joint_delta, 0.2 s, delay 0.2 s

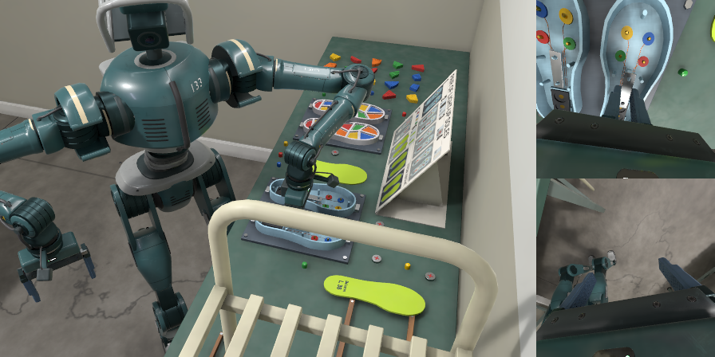R joints 82 93 -85 128 89 -89 36, 307 -383 972, -1 0 -100, -2 -100 0, 110. L joints 83 56 -98 124 78 -81 109, 360 206 902, 0 0 -100, 64 -77 0, 17. Torso joints 414. Base. Camera 1137 -343 1850, -66 39 -65, 53 85 -2

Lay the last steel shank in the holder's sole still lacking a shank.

L483494492488485512494494 B500500500
